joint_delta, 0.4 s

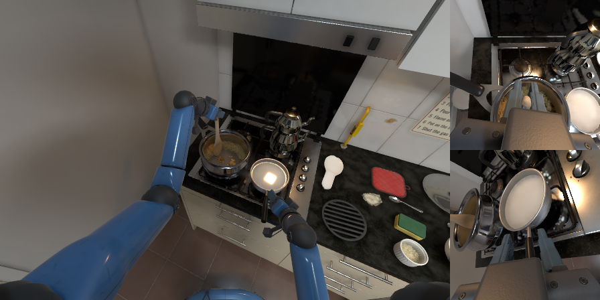R joints -1 -25 125 6 -45 37, 463 -197 200, 82 8 -57, -32 -76 -56, 42. L joints -9 41 76 23 -75 -28, 766 24 366, 57 -47 -67, -64 -77 0, 14. Torso joints 839. Base. Head 0 50. Camera 108 0 911, 64 0 -77, 0 -100 0

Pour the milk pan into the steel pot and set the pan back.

R501500500501500499500 L511439613502447512487 B500500500 E501500
